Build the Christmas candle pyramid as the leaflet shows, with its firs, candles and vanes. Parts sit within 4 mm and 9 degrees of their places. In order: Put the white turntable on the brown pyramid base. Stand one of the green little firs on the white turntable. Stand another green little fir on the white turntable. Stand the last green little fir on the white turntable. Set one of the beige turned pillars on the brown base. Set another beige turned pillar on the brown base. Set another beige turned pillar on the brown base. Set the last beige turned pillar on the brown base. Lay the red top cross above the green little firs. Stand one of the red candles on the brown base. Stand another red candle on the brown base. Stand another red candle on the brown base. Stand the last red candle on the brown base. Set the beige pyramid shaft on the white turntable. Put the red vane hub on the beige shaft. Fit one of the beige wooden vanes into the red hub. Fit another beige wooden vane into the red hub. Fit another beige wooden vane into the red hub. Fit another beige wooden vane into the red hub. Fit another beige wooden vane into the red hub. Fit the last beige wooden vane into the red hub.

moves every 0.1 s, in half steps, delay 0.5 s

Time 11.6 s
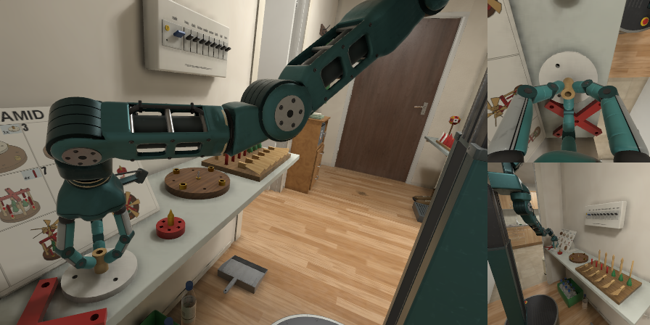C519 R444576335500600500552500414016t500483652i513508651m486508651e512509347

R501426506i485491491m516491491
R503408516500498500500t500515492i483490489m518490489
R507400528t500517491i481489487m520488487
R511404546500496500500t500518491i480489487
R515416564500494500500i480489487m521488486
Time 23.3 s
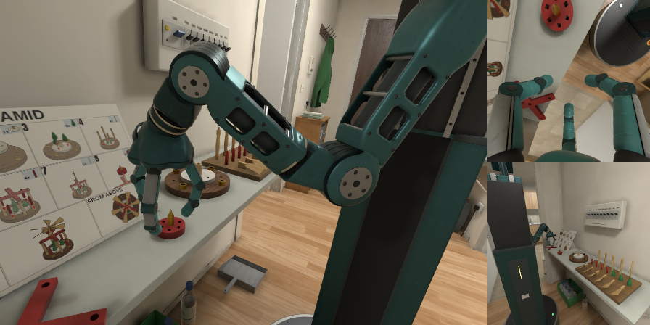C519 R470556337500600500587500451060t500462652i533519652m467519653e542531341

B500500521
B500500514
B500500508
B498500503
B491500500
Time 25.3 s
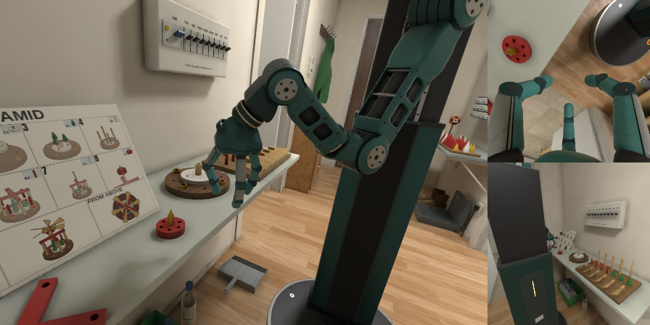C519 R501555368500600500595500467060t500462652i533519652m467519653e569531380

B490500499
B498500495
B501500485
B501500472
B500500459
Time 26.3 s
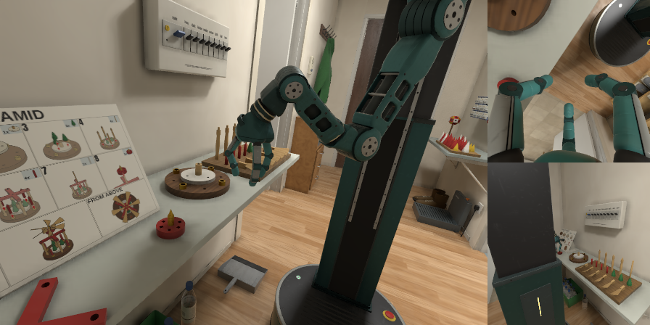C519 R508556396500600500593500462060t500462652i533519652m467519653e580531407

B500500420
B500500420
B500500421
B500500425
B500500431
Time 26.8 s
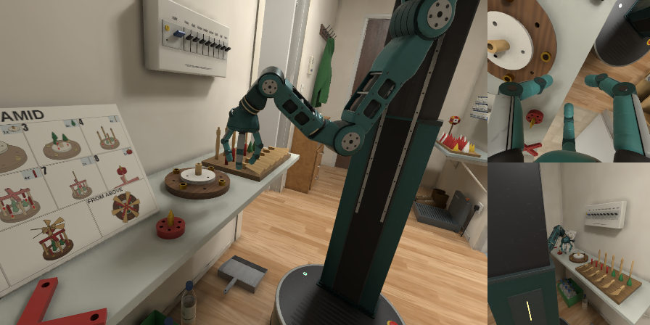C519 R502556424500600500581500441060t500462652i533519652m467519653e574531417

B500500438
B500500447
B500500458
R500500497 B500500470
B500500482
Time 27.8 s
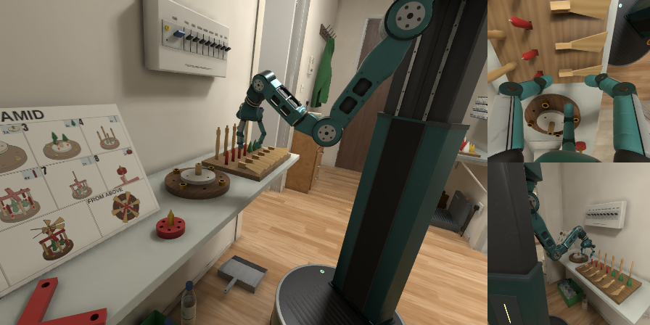C519 R509556476500600500548500412060t500462652i533519652m467519653e571531440

hold
E488500
E463501
E428502
E397502
E377503
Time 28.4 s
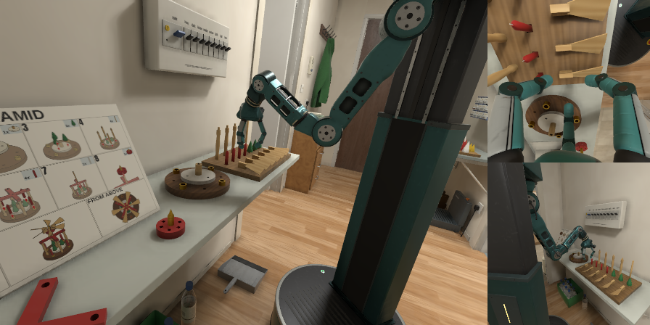C519 R509556476500600500548500412060t500462652i533519652m467519653e571531440

E376503
E392502
E425501
hold
hold
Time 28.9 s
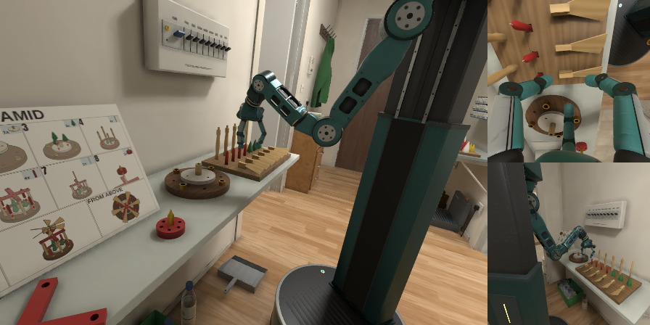C519 R509556476500600500548500412060t500462652i533519652m467519653e571531440

hold
hold
hold
hold
R501498504
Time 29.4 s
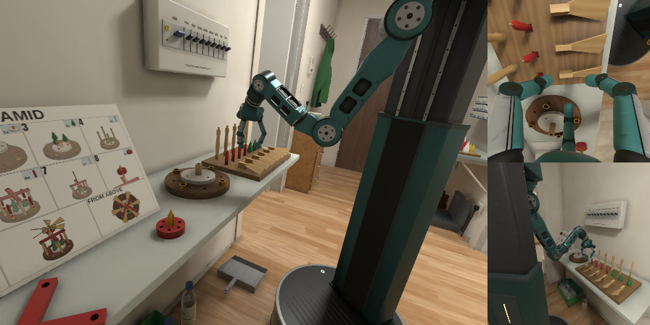C519 R509556476500600500548500412060t500462652i533519652m467519653e571531440

R503492528500506500500
R507484556500514500500
R510478584500520500500
R514474601500522500500
R516470611500524500500
R514470611500526500500
R513472609502526500500
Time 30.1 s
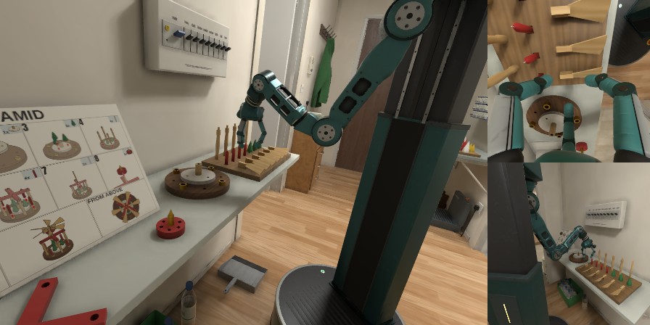C519 R509555478500600500546500411060t500462652i533519652m467519653e570530441

R513478609502526500500
R513494608502524500500
R511514600502524500500
R509544576502518500500
R505566548502512502500
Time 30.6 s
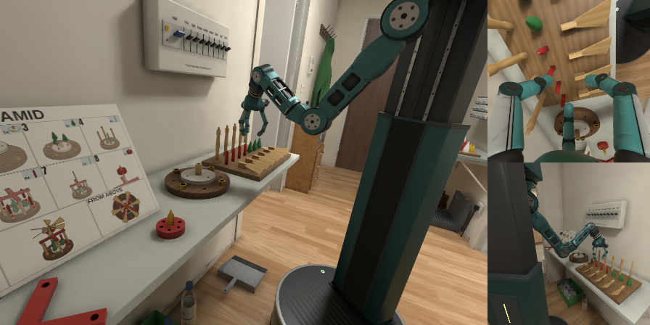C519 R512548504500600499527499404060t500462652i533519652m467519653e564524455

R502570522502506502500
R499556506
R498532500
R500512498
hold
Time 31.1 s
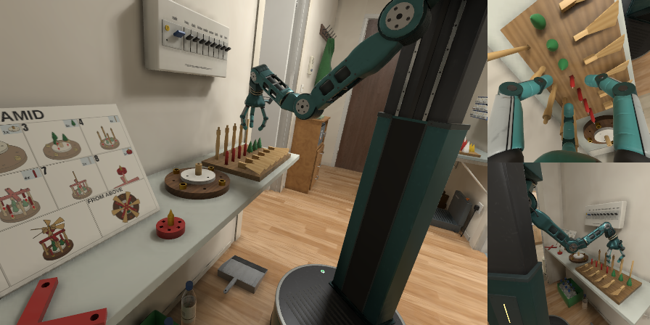C519 R516550530501600499507499400060t500462652i533519652m467519653e561515469

R500500498500500500500
hold
R500504500t500503500i498499500m503498500
R500520500t500508500i493496500m508496500
R498540500t500512500i490494500m511494500
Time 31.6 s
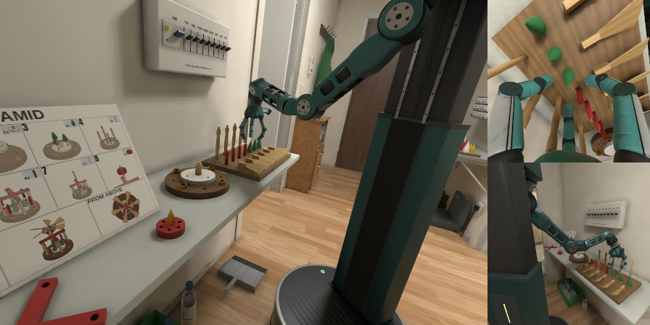C519 R516561533500600500504500400060t500462652i533519652m467519653e562515469

R498550500t500512500i490494500m511494500
R498550500t500512500i490494500m511494500
R500546500t500503499i496497499m505497498
R500540500t500512495i484491493m516491492
R502524500t500502500i497498500m502499500
Rt500507498i491495497m508495497
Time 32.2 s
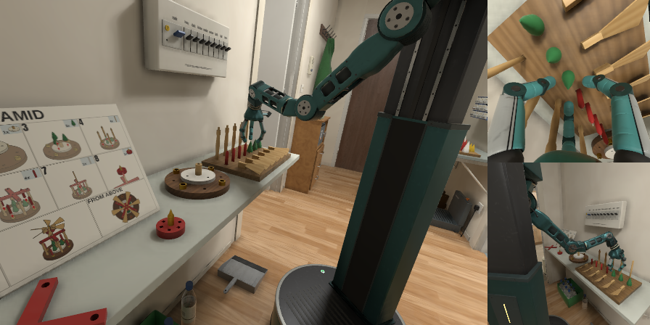C519 R516565533500600500504500400046t500469652i528516652m473516653e562516469

Rt500517492i478487487m521488488
Rt500526485i469482477m531482477
Rt500522488i472484481m527484481
Rt500520489i474485483m525486483
Rt500519490i475485484m524487485
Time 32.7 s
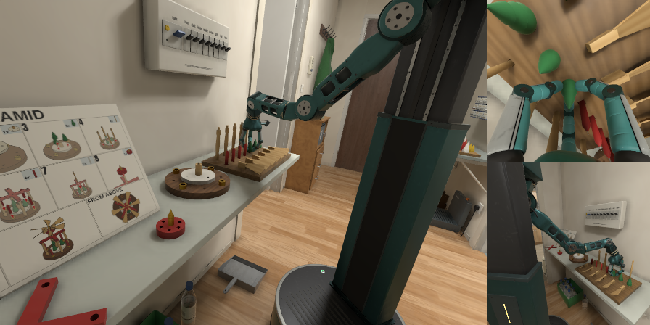C519 R515575533500600500504500400024t500480651i518511651m484509651e562516469

Ri475486484m523487485
hold
hold
hold
R502504500i476486485
R502490500m523487486
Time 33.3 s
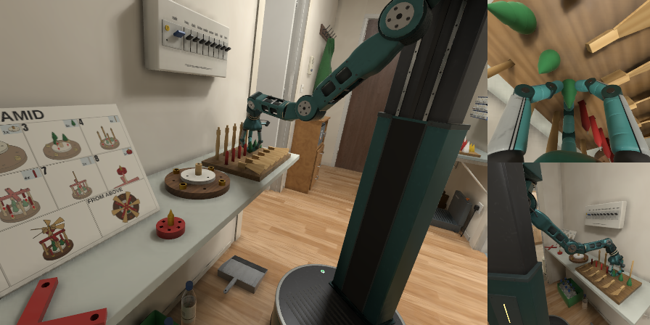C519 R515575533500600500504500400022t500481651i518510651m485509651e562516468

R500472498
R497448494t500516492i479488487m520489488
R491436487500498500500t500512495i483490491m515492492
R484432473500496500500
R476438460500494500500t500514493i481489489m517491490
R470450451500494500500t500517492i479488487m519489488
R469464447500494500500t500518491i478487486m521488487
R465474438498492500500m521489487
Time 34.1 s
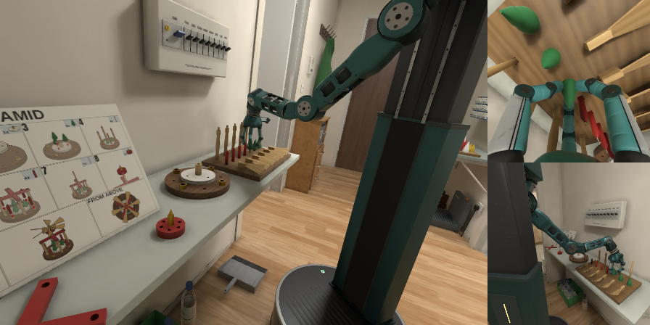C519 R515570533500600500504500400022t500481651i518510651m485509651e562516468

R461480426498490500500t500512494i484490491m514492492
R455486415500490498500t500511495i485491492m513493493
R451490408500490498500
R450492404500488500500
R450494404498488500500
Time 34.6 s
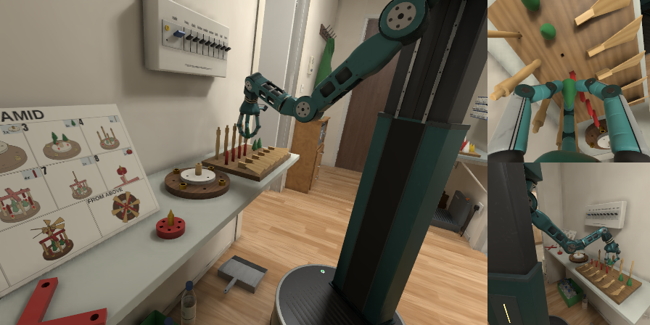C519 R509556523499600501508501400022t500481651i518510651m485509651e559517464

R450496402498488500500
R448496404500488500500
R448496404500488500500
R448496404498486500500
R448496404498486500500
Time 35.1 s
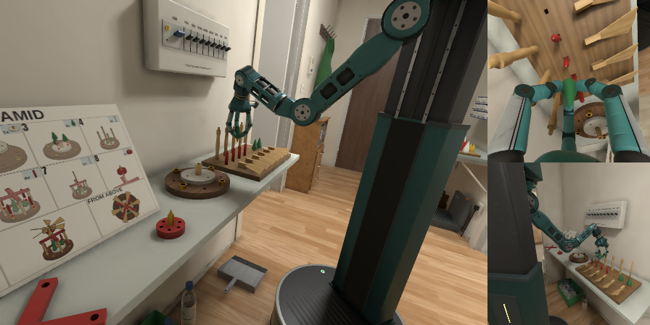C519 R499552503500600501517501401022t500480651i518510651m485509651e555519454

R448498404500486500500
R447498405500488500500
R447500405498488500500
R447502405498486500500
R449508406500486500500i485490492
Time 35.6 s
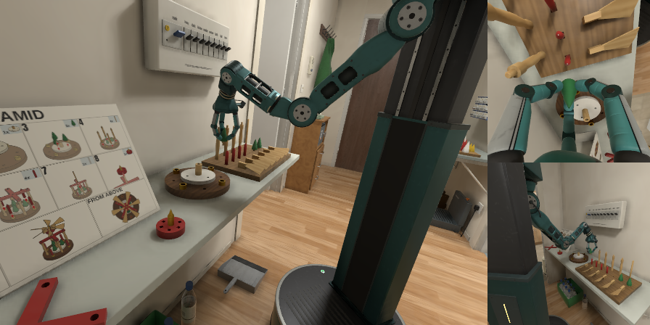C519 R484551475500600501529501404022t500480652i518510651m485509651e549517442

R452518414500488500500t500513494i484490491m515492492
R459532425498490500500i484490491m515492492
R472548449498492500500t500514493i482488489m517491490
R484558471t500516492i480487488m519490489
R494554489t500517492i479487487m520489488
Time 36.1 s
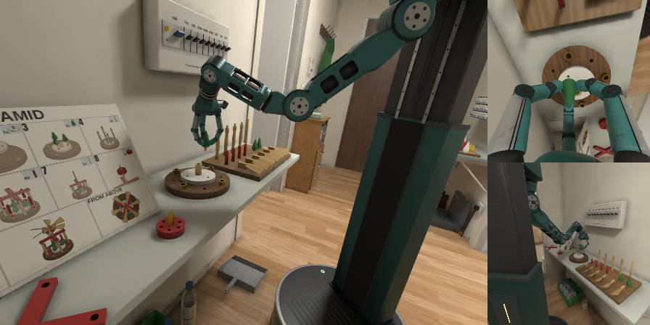C519 R470551450500600500540500408022t500480652i518510651m485509651e540511431

R499542496i479486487m520490488
R500522500i479486487m520490488
R500508500t500511495i486490492m513493493
Ri486490492m513494493
Ri486490492m513494493
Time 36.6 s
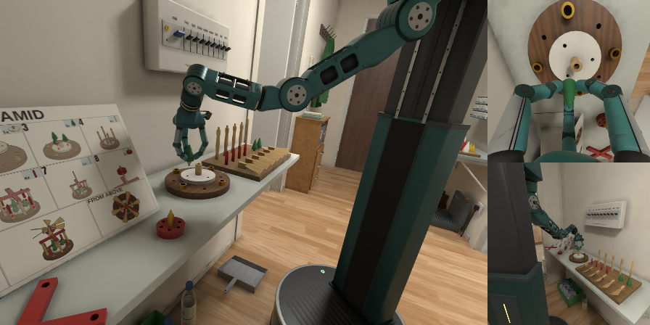C519 R461561434501600500547500412022t500480651i518510651m485509651e534504423

Ri486490492m513494493
Ri486490492m513494493
R500504502i486490492m513494493
R498510502i486490492m513494493
R496516503i486490492m513494493
R498516502i486490492m513494493
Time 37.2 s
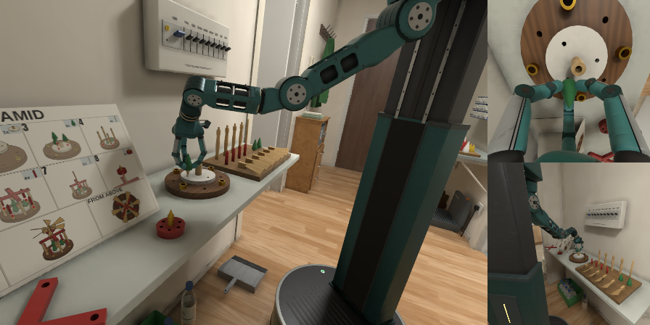C519 R460566433500600500547500412022t500480652i518510651m485509651e534504423

R500510500i486490492m513494493
R500504500i486490492m513494493
Ri486490492m513494493
Ri486490492m513494493
Ri486490492m513494493
R500502500t500506498i493495497m507497497
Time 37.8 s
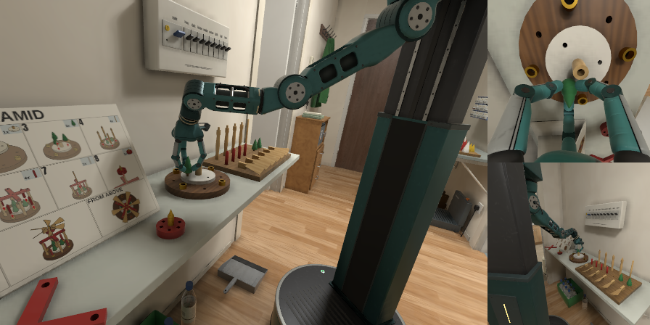C519 R460569434500600500547500412022t500480652i518510651m485509651e533503423

R500506500t500501500i499500500m501500500
R500508500t500499500i501500500m499500500
Rt500499500i501501500m499501500
Rt500498499i501501499m498501499
Rt500497500i502501500m498501500
Rt500490500i508505500m491505500
Rt500486500i513507500m486508501
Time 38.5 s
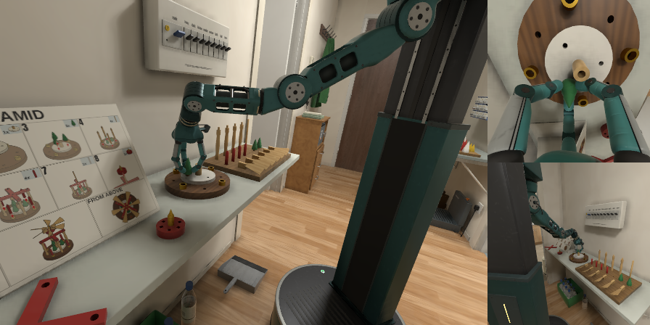C519 R460570434500600500547500412024t500480652i519511652m484509651e533502423

R500490500t500487500i511506500m487508501
R500472500
R500456500i503502501
R502448500
R506446509
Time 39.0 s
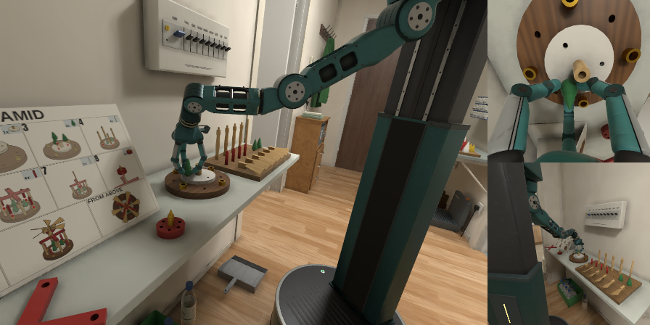C519 R460571434500600500547500412032t500475652i522513652m481511651e533502423

R515444524500502500500
R528450548500506500500
R543462571500508500500
R554476589500508498500
R560486598500510498500
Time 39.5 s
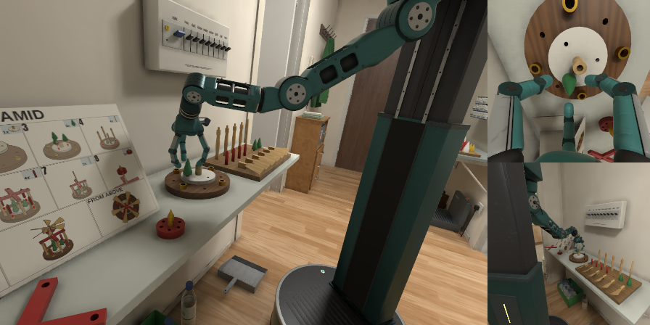C519 R460563434500600500547500412059t500462652i533519652m468519652e534504423

R560492598500510500500
R560494598502510500500
R560494598502510500500
R558496599500510500500
R556498599500510498500
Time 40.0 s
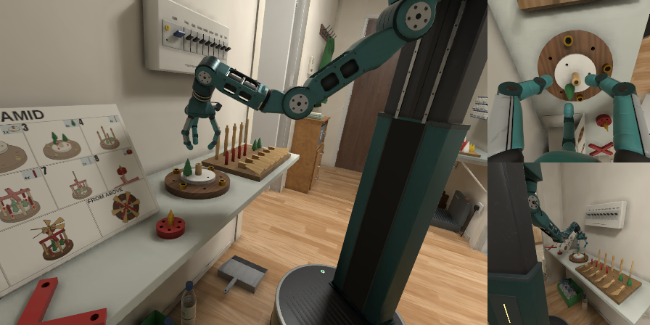C519 R467552445499600500544500410060t500462652i533519653m468519652e540511430

R556496597502508498500
R554496597502508500500
R554498599500508500500
R555498601500506500500
R553498602500506500500
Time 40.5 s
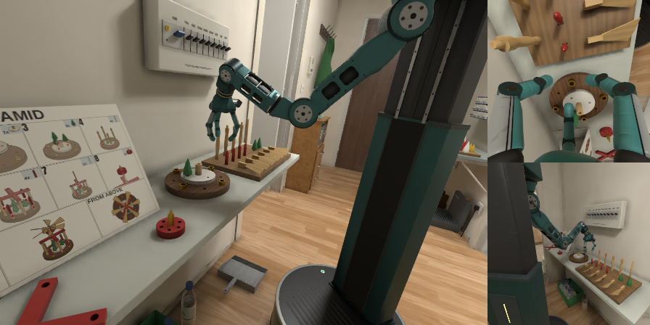C519 R484550473499600500535500406060t500462652i533519653m468519652e550518442

R553498602502506500500
R553498602502506500500
R553500602500506500500
R553502602500506500500
R552506600500506500500
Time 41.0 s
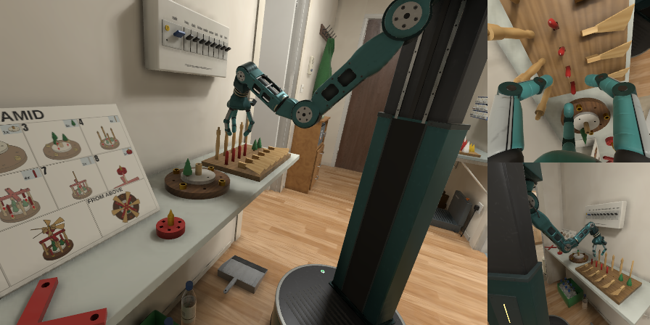C519 R499549499500600500528500404060t500462652i533519653m468519652e556520454

R548514597
R539524582502502500500
R526534560
R513542536
R505546517
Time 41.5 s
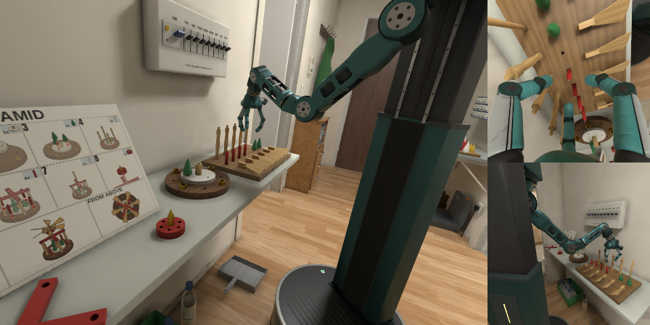C519 R513549526500600499523499403060t500462652i533519653m468519652e561516467

R503538506
R502520502500498500500
R500504500
hold
hold
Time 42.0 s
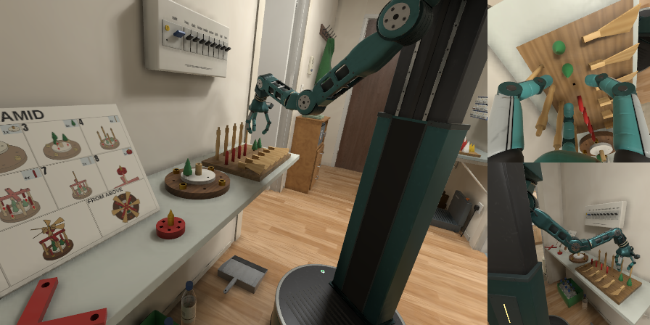C519 R522556545500600499521499402060t500462652i533519653m468519652e565512477

hold
R500520498t500502500i497498499m502499500
R502542498502500502500t500507500i492496499m507496500
R502552498t500511500i489494500m510494500
R500550500t500511500i490494500m510494500
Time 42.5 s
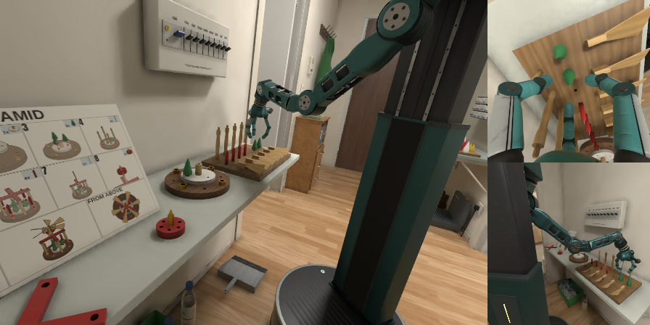C519 R522561546500600499522499402060t500462652i533519653m468519652e565512477

R500546500t500511500i490494500m510494500
R500540500t500502500i496498499m504498499
R500522500t500511496i485491493m515491493
R500508500t500503500i497498500m503498500
Rt500499501i501501501m499501501
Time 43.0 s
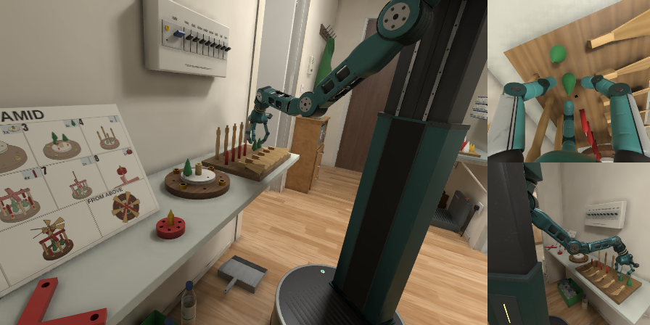C519 R522569546500600500522500402043t500470652i526515652m475515652e566513476

Rt500509496i488493494m512493494
Rt500520489i474485482m526485482
R500500500t500525486i469482477m531482477
hold
Rt500525486m530483477
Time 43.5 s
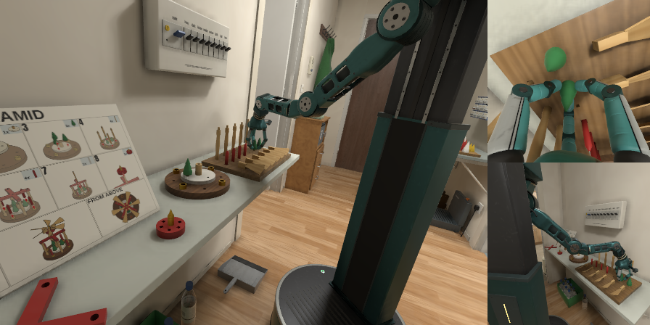C519 R522576546499600500522500402026t500478652i518510652m482510652e566513476

Ri469482477m531482477
hold
hold
R500498500
R500482500
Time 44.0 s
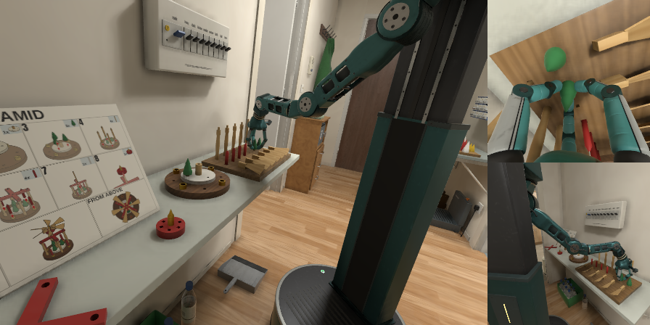C519 R522576546500600500522500402022t500479651i516510650m484509650e566513476

R500464498500502500500
R496450493
R492442481500502500500
R483440465
R475446446500502500500
R463454428500504500500
